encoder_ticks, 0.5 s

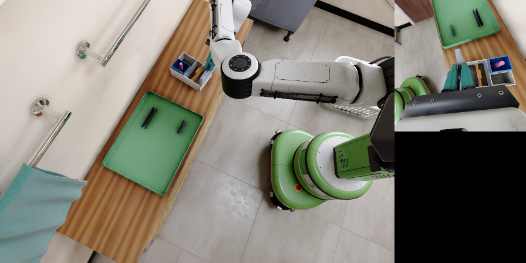R joints -2 77 99 86 -55 -114 35, 761 -216 155, 30 57 -76, 88 -47 0, 11. Torso joints 502. Base. Camera 800 310 937, -2 -31 -95, -99 -10 6
2025,2926,3177,3022,1418,750,2446,11,502,0,0,2048

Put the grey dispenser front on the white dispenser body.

2045,2934,3225,2997,1387,799,2422,8,504,0,0,2048
